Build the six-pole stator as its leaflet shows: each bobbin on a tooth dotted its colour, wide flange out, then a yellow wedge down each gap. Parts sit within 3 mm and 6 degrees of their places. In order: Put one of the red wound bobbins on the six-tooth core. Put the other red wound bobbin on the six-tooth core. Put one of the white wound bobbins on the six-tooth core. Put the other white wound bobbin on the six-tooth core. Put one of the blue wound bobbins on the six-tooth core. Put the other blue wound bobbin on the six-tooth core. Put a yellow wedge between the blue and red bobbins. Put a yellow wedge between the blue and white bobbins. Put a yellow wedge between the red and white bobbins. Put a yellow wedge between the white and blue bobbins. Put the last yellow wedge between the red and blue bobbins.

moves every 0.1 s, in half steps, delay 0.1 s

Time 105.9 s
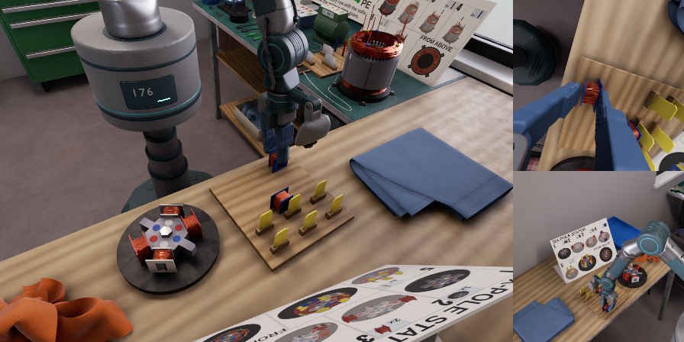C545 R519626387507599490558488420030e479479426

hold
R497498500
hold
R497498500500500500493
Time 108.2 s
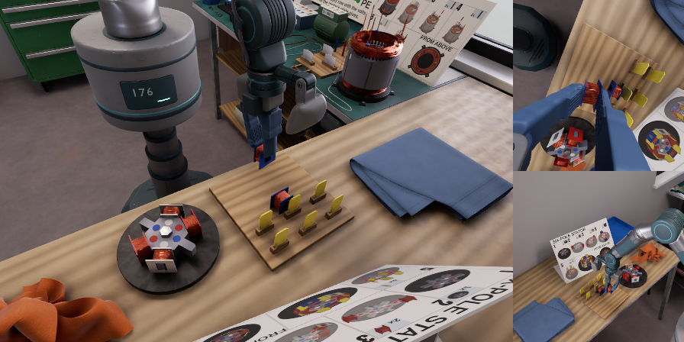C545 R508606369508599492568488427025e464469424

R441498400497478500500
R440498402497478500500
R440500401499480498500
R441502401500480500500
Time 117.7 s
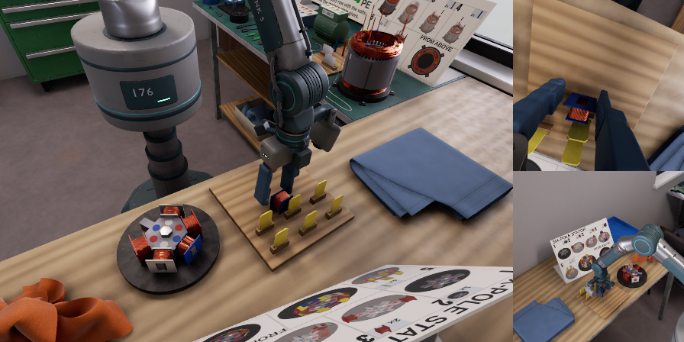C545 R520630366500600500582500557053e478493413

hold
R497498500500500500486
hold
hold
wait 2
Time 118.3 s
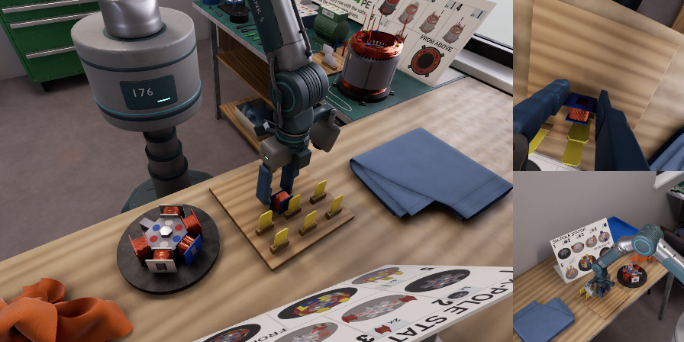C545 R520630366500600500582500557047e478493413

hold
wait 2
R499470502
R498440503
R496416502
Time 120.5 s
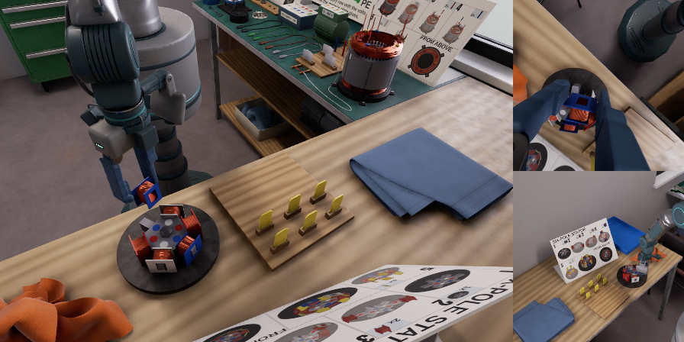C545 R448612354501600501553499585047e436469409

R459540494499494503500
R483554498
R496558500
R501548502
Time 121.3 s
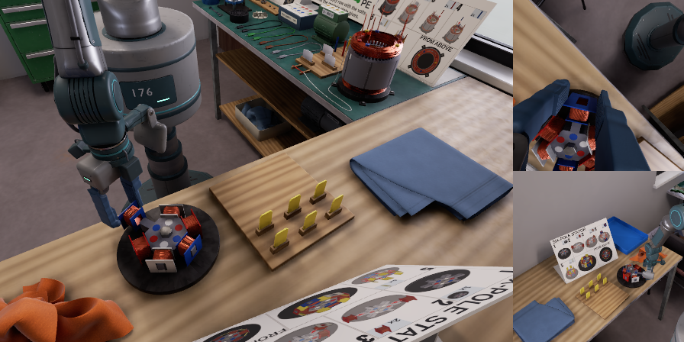C545 R440628353500600500550500587047e432480399

hold
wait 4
R502498503
hold
hold
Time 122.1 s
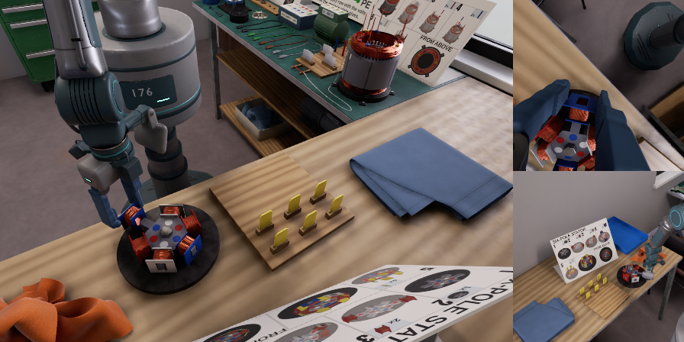C545 R440628353500600500550500587047e432480398

R501496502
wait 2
R502500499
R505502497
R507502496
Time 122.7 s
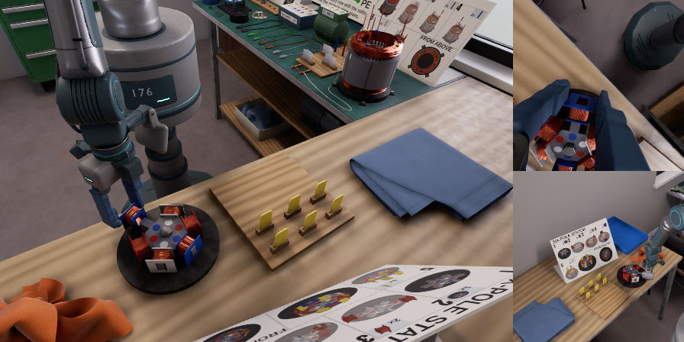C545 R440629353500600500550500587047e433480398

R510500497
R510498497
R510498497
R511498496
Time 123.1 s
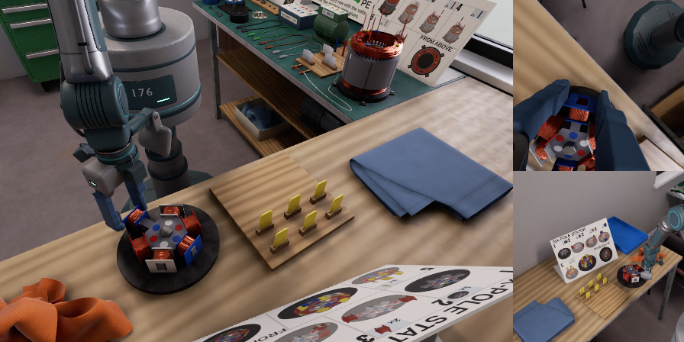C545 R442629352500600500550500587047e434481398

R511496496
R511496496
R510496497
R511498496
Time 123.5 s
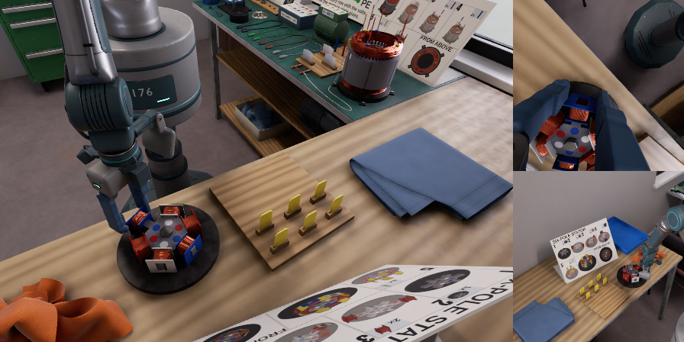C545 R444629351500600500550500587047e435482398

R511498496
R510498497
R508496498
R508496498
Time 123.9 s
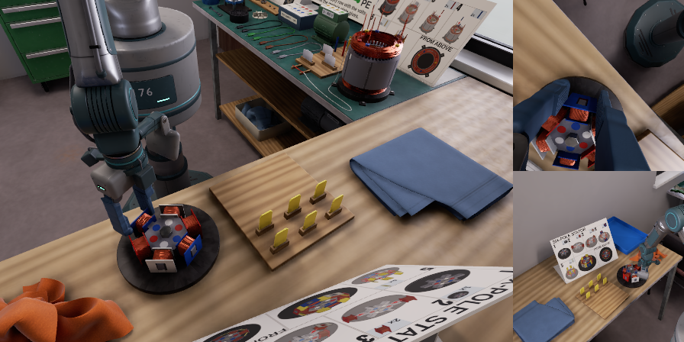C545 R447629349500600500550500587047e436483397

R508496498
R506498499
hold
hold
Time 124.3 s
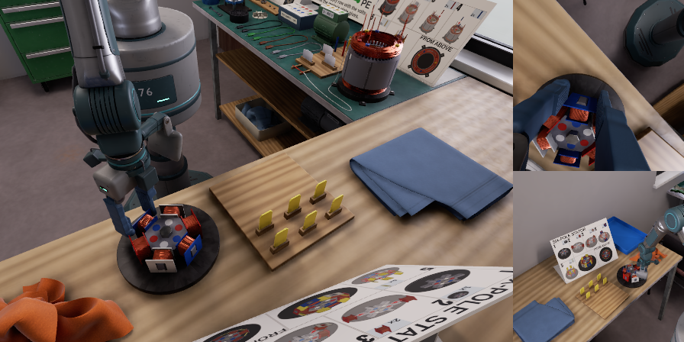C545 R448629349500600500550500586047e437483397

hold
R502498499
hold
hold
R501496502
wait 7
R499498503500500500510
R499498503500500500505
hold
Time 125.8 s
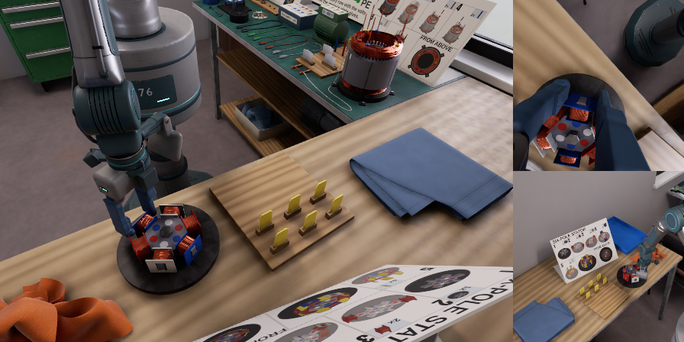C545 R448629349500600501550500586047e437483397

hold
hold
hold
R501474502500500500483
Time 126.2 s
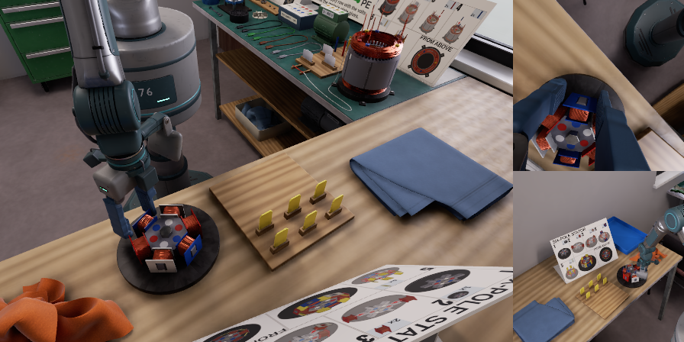C545 R448629349500600501550500586052e437483397

R504450502
R508432502497500499500
R516418500495502499500
R536424495495502499500
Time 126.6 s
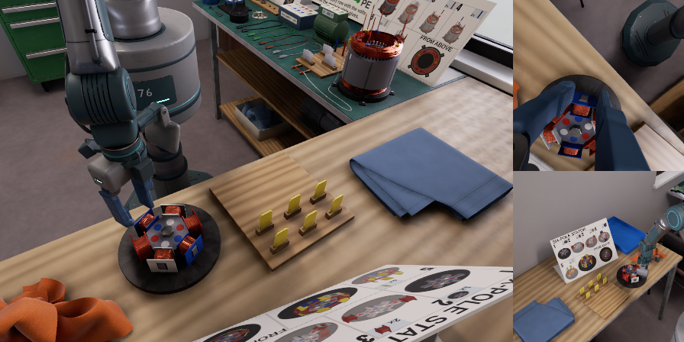C545 R448621349500600501551499586035e436479400

R551454500502506499500
R571474497503512498500
R553486498
R523496502502504499500
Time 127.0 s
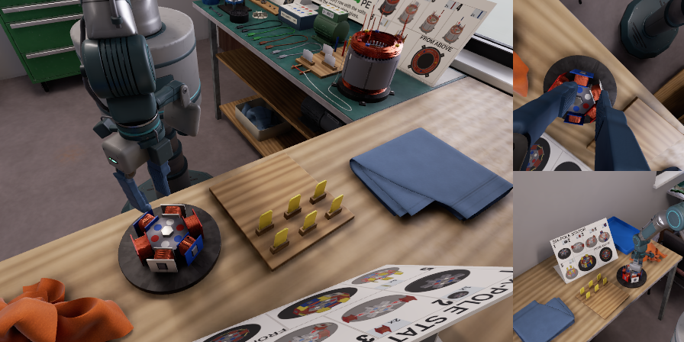C545 R459612348501600502556498583035e440474406

R499496503
hold
R508498502
R534498501500504500500
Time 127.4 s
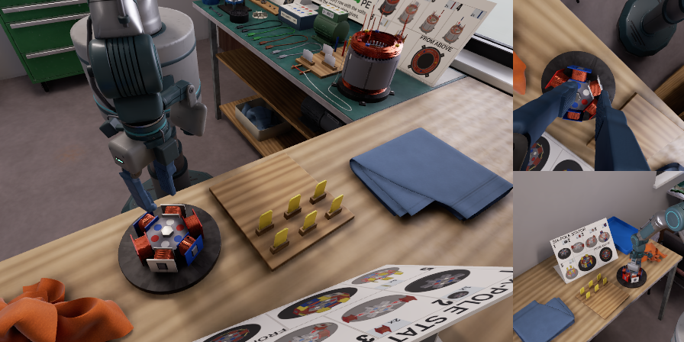C545 R460612348501600502557498582035e441474406

R562498498502510499500
R588496499503516498500
R604496500505522496500
R614496499505526493500
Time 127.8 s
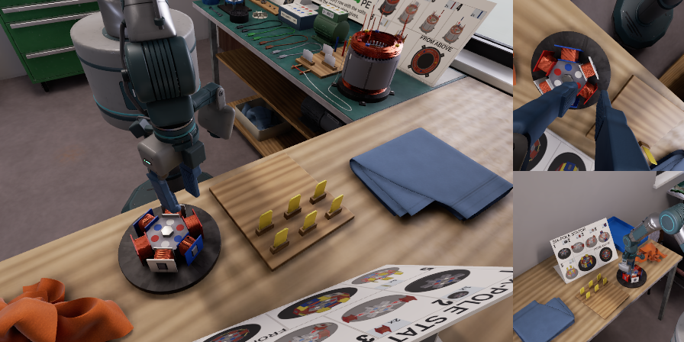C545 R475612348502600504564496577035e447477406

R615498498506528492500
R610500497504526493500
R603502498504522493500
R588506499502516494500
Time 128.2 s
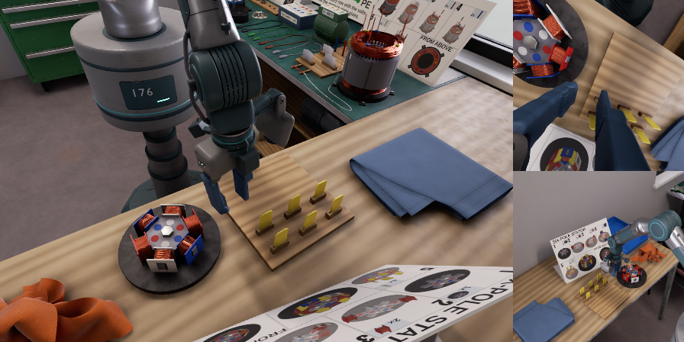C545 R498612347507600507577491563035e458483405

R565510498501510496500
R538512499501506496500
R519512501
R504508501
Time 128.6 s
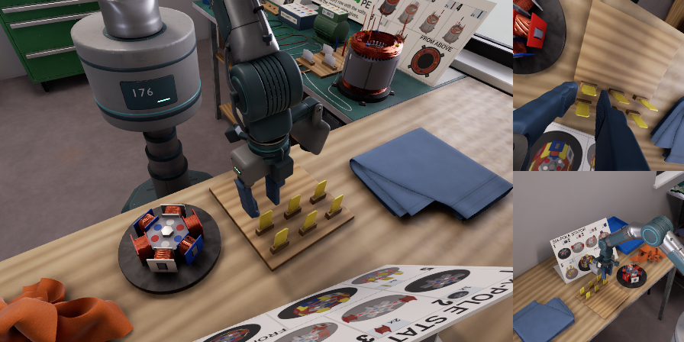C545 R511615346509599508581488557035e465490404

hold
hold
R497498500
hold
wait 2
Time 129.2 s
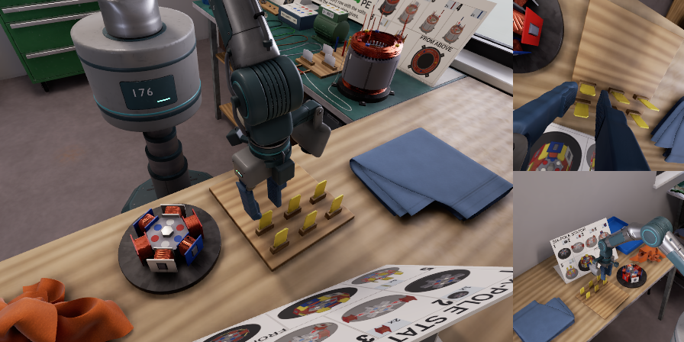C545 R511616346510599507581488557035e466491404

hold
R496496502
R494496501
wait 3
R500516503500502500500
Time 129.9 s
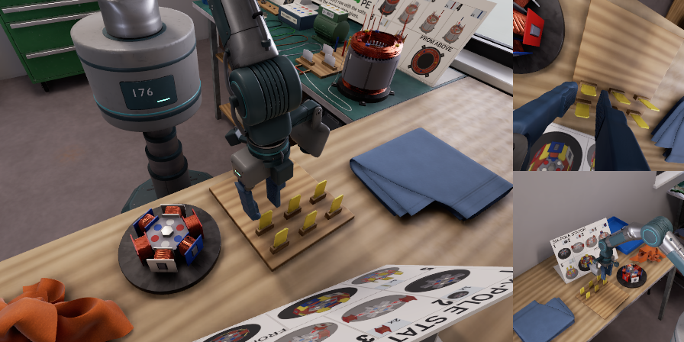C545 R511616346510599507581488557035e465491404

R500532503499504502500
R500534503
R499520502
R496510499
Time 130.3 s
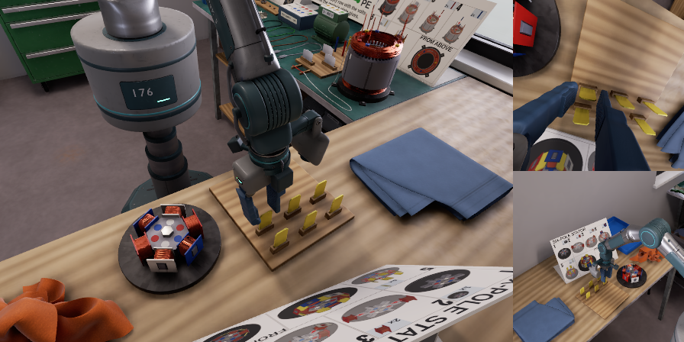C545 R511621346509599507582488556035e467494403

R494504498
hold
hold
hold
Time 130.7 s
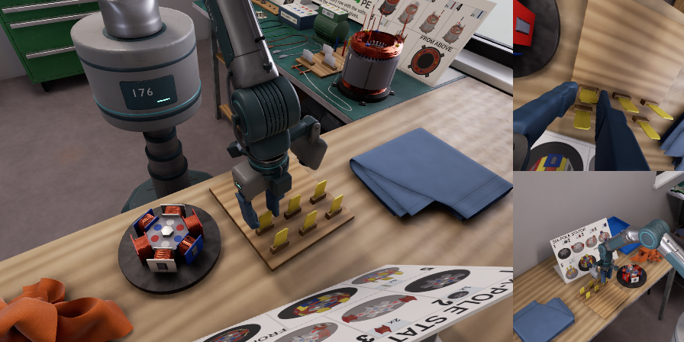C545 R511623346509599507582488556035e467495402

R498496503500500500489
hold
hold
R497498501
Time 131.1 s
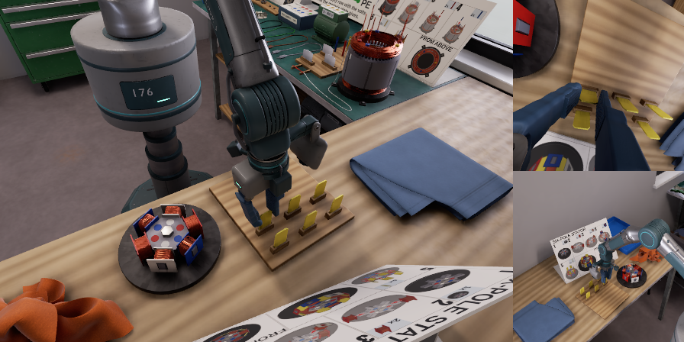C545 R511623346509599507582488556029e467495402

hold
R497498501500500500494
hold
hold
R499470502
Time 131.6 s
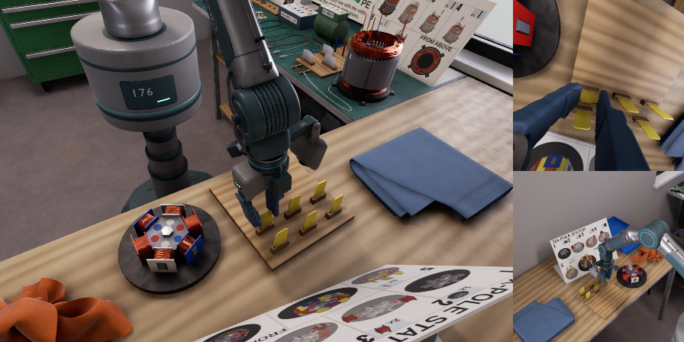C545 R511623346509599507582489556029e467495402

R497444501
R493422500500494500500
R484422501500488500500
R471430499500484500500
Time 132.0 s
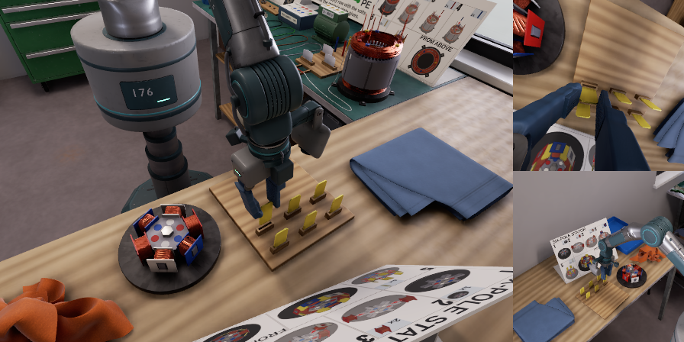C545 R510614346509599507581489557029e465489405

R457446498500480500500
R438464494502474501500
R419478493502468501500
R401488491500460500500
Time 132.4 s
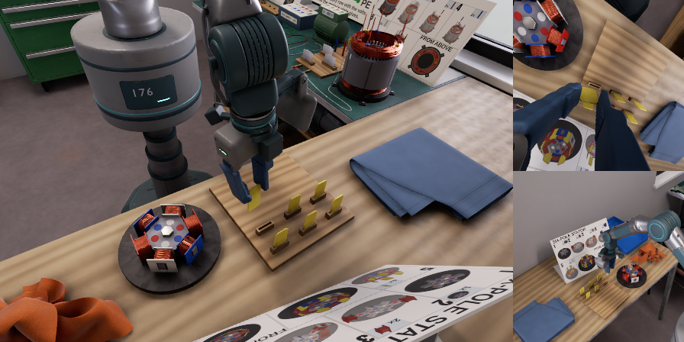C545 R502603345508599508572489569029e459482407

R386494488500452500500
R380496487500448503500
R380496487499448503500
R380496490499448503500
